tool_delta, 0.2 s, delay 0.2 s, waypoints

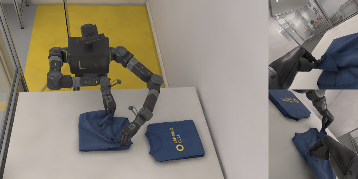R -29 1582 1147, 2 100 -6, 42 -7 -90, 0, tips 15 46 125, 23 51 126, 7 45 124, -13 47 122, -28 49 109. L 43 1571 923, -33 88 -33, 62 47 64, 0, tips 14 -39 126, 21 -54 127, 1 -53 127, -13 -47 122, -28 -49 109. Base. Camera 2465, 6 76 65, 100 -8 0

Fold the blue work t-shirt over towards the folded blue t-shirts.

R508502510499500499500t505535482i495477489m498494496r500501500l500501500 L494513508497501503500t505462480i498523490m504513493r500500500l500499500 B500500500
